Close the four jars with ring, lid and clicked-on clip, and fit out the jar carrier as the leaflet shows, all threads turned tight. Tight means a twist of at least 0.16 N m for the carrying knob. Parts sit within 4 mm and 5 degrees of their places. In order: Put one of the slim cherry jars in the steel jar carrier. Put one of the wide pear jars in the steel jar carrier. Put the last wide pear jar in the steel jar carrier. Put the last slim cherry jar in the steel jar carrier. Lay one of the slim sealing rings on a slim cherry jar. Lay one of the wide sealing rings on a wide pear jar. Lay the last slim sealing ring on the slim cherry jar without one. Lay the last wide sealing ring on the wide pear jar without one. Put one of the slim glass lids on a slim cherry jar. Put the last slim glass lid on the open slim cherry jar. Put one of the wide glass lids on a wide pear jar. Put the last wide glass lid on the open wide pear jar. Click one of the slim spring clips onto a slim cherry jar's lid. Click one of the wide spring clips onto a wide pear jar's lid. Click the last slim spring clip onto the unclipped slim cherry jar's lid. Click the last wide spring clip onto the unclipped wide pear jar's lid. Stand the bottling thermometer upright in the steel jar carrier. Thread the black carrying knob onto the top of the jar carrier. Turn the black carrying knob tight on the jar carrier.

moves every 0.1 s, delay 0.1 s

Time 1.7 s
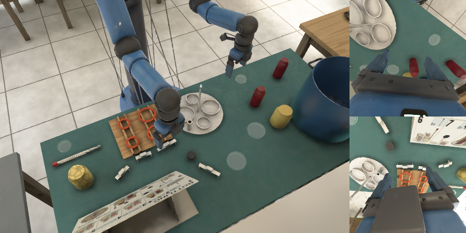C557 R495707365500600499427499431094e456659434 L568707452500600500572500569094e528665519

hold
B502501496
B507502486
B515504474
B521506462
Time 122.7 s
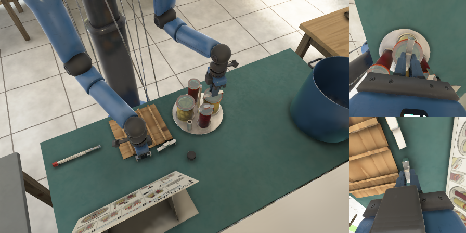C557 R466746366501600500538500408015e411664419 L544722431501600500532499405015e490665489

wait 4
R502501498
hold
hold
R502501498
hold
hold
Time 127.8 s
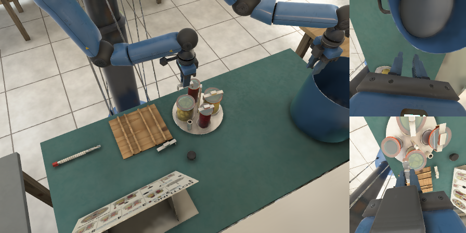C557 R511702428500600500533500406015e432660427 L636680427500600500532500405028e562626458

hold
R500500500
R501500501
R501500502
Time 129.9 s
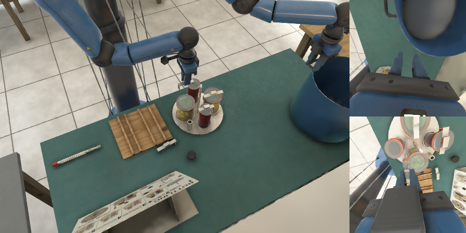C557 R512702432500600501536501407015e434660428 L637680434500600501535501406028e562626461

R501499505 B482514557
B480516564
L500499503 B480516567
B481515565
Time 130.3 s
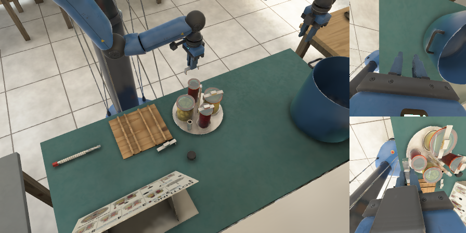C557 R519702457500600500552500415015e442660438 L642681483500600500552500414028e563626491

B483513558
B486511548
B490508535
B495504518
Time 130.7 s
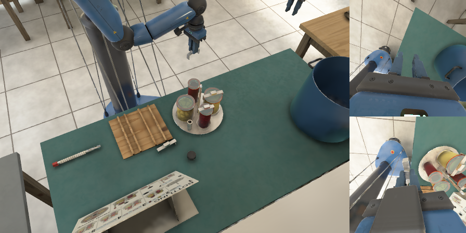C557 R521702480500600500566500425015e449660449 L638680525500600500565500424028e558626524

hold
hold
hold
hold
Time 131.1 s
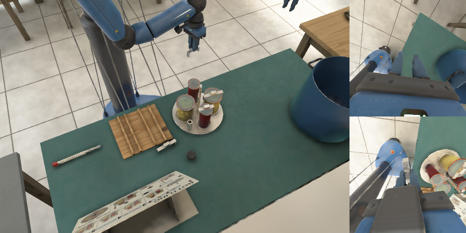C557 R521702482500600500567500426015e449660451 L637680530500600500566500425028e557626529

hold
hold
hold
hold
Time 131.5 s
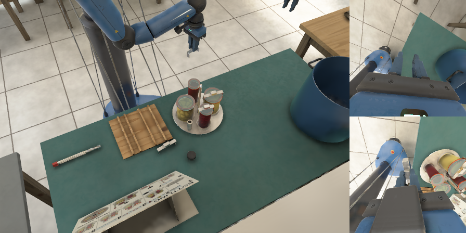C557 R521702483500600500567500426015e450660451 L637680530500600500566500425028e557626529

hold
R500500498
R500500492500502500500
R500499484500505500500
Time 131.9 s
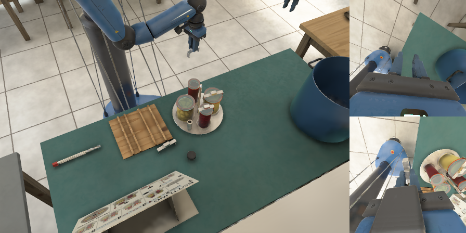C557 R521702482500600500567500426015e449660451 L637680529500600500566500425028e557626529

R500499470500510500500
R500501457500513500500
R500503450500515500500
R500504449499515500500
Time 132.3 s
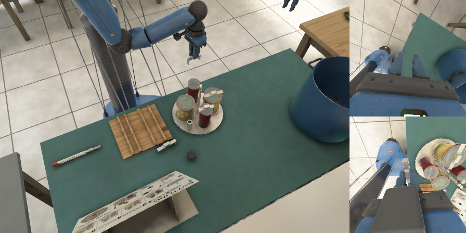C557 R521702467500600501554501416015e447661447 L637680530500600500566500425028e557626529

R500509451499514500500
R500512456499513500500
R499511468499510500500
R500509480499507499500
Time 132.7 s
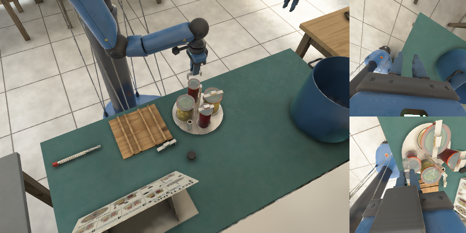C557 R522706446500600501535501406015e444663441 L637680529500600500566500425028e557626529

R500505491
hold
R500499500
hold
hold
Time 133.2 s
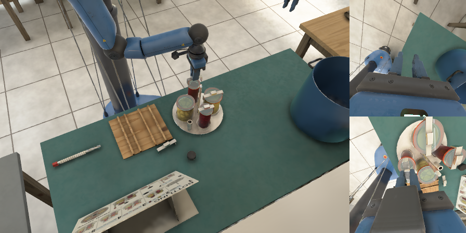C557 R522708443501600500531499405015e443663440 L637680529500600500566500425028e557626529

hold
R500500501
R501500501
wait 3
R499503501
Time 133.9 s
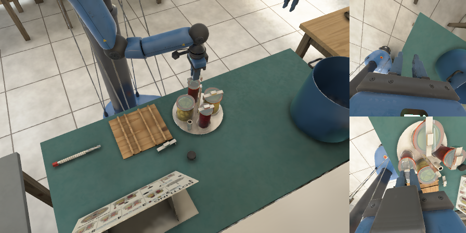C557 R522708443501600500531500405015e443663440 L637680529500600500566500425028e557626529

R499507501500500501500
R499511501
R500514500
R499515500
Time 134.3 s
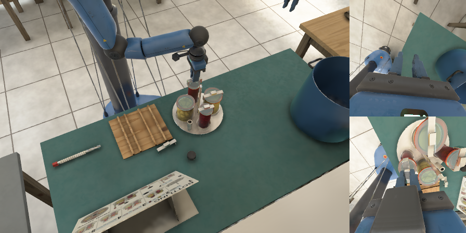C557 R522712443500600500531500405015e443663440 L637680529500600500566500425028e557626529

R499513500
R499510500
R500508500
R499509500
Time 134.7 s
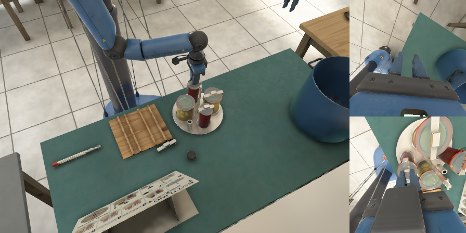C557 R522716443500600500531500405015e442663440 L637680530500600500566500425028e557626529

R499511500
hold
R500511499501500501500
hold
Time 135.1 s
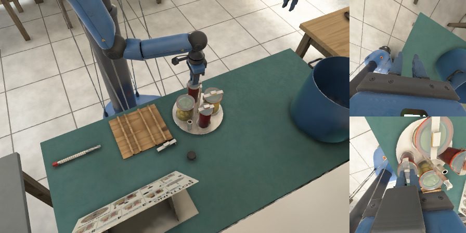C557 R522716443501600500531499405015e442663440 L636680530500600500566500425028e557626529

hold
R499508499
R499505499
R500501499
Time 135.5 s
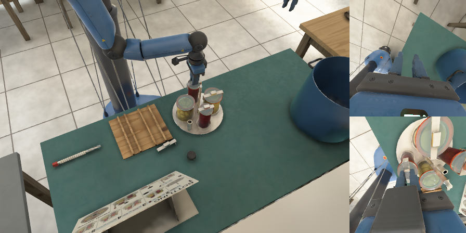C557 R522717443501600500531500405015e442663440 L636680530500600500566500425028e557626529

R500499500500500501513
R499498500
hold
hold
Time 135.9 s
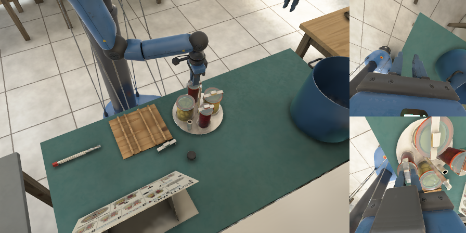C557 R522716443500600500531500405026e442663440 L637680529500600500566500425028e557626529

hold
hold
hold
R501492500
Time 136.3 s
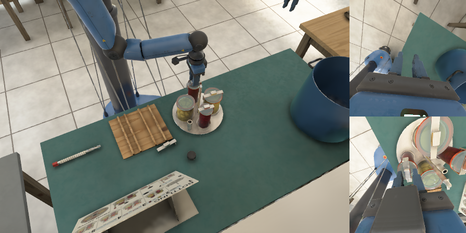C557 R522716443500600500531500405028e442663440 L637680530500600500566500425028e557626529

R499484499500500500504
R492481493500499500500
R484484484500498500500
R476489472500496500500
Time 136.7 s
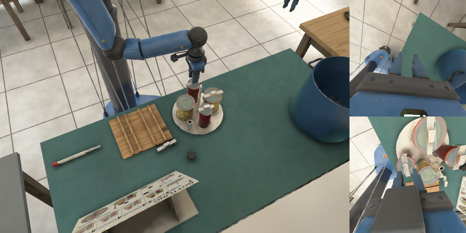C557 R520710441500600500532500405028e441663440 L637680530500600500566500425028e557626529

R471495461500495500500
R471504455500496500500
R474511452500496500500
R478515452499495500500
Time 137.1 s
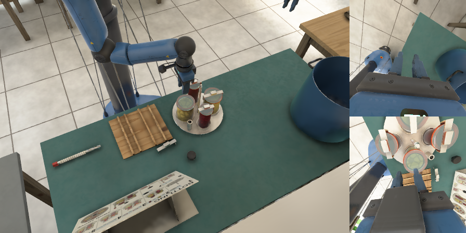C557 R508709424500600501538501408032e431665438 L637680529500600500566500425028e557626529

R480519452499495500500
R482523453499495500500
R483526455499496500500
R484530457499496500500
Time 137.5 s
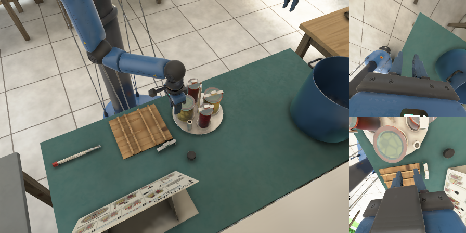C557 R499718403500600501545501411032e427665437 L637680530500600500566500425028e557626529

R485533458499495500500
R486535460499496500500
R488534463499496500500
R491527472499497500500
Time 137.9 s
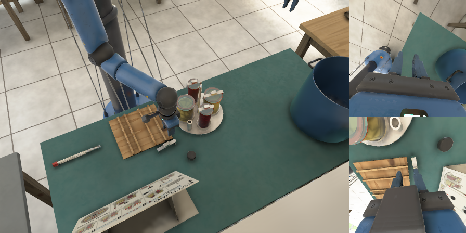C557 R493732385500600501551501414032e429665433 L637680529500600500566500425028e557626529

R495517482499498500500
R497508492
hold
hold
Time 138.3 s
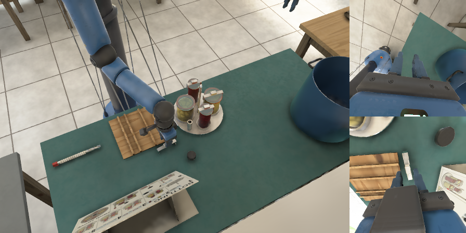C557 R490739378500600501553501415032e432664430 L637680529500600500566500425028e557626529

hold
R501508500
R501516499
R501517499
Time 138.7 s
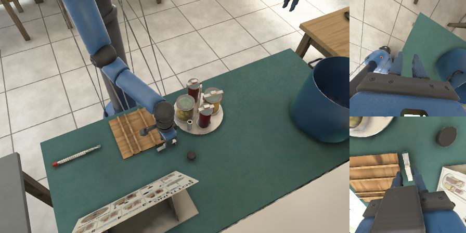C557 R491741378500600500553500415032e432664429 L637680530500600500566500425028e557626529

R500514500
R500508500
hold
hold
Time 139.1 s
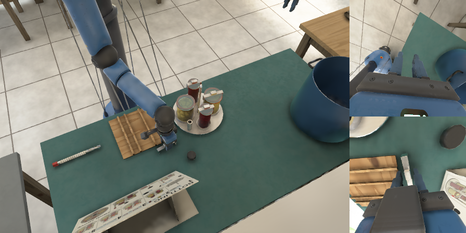C557 R491747378500600500553501415032e434664428 L637680529500600500566500425028e557626529

R500499500500500500468
hold
R500500500
hold
hold
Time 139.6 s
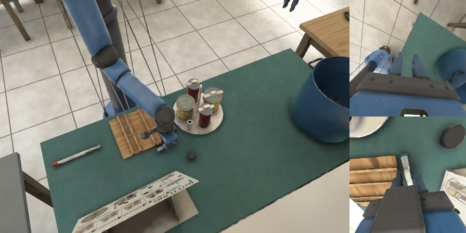C557 R491746378500600500553501415030e434664428 L637680529500600500566500425028e557626529

hold
hold
hold
R500492500
R501484502
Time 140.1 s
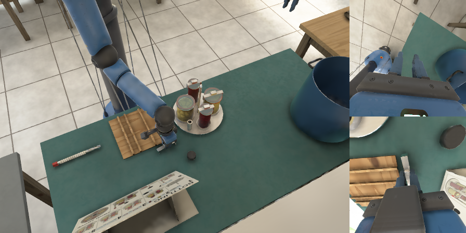C557 R491746378500600500553501415015e434664428 L637680529500600500566500425028e557626529

R504476507500502500500
R508469513500505500500
R512462519500506500500
R516458524500507500500
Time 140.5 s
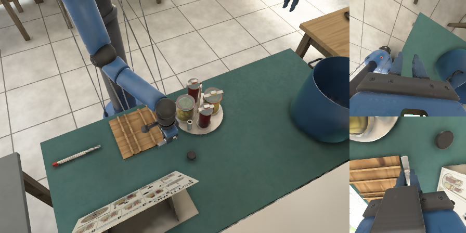C557 R493736381500600500550500413015e432664431 L637680529500600500566500425028e557626529

R517457526501507501500
R517458527501506501500
R517461529501505500500
R517466531501505500500
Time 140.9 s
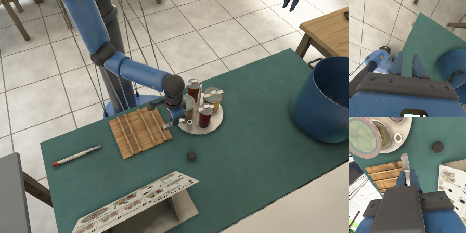C557 R500718392500600499541500409015e432664433 L637680530500600500566500425028e557626529

R516478533501504500500
R515490535501504500500
R515503538501504500500
R515512538501503500500
